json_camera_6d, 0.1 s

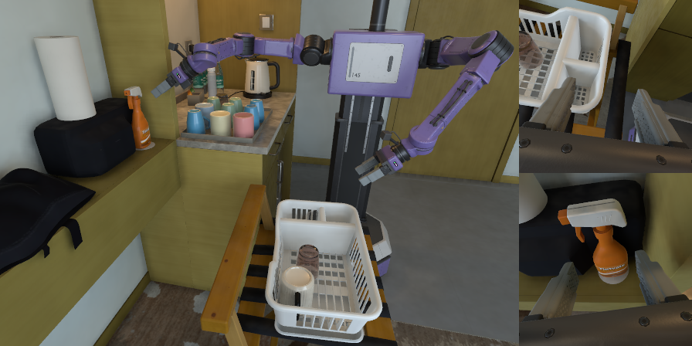R -353 -293 1128, -82 47 31, 8 -45 89, 70. L 342 7 1058, -76 53 37, 12 -45 88, 70. Camera 1304, 1 -89 -45
{"right": {"position": [-0.353, -0.293, 1.128], "rotation": [-0.561, -0.756, -0.337, 0.075, -0.452, 0.889], "gripper": 0.070}, "left": {"position": [0.342, 0.007, 1.058], "rotation": [-0.633, -0.720, -0.283, 0.118, -0.451, 0.884], "gripper": 0.070}}

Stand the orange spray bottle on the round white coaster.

{"done": true}
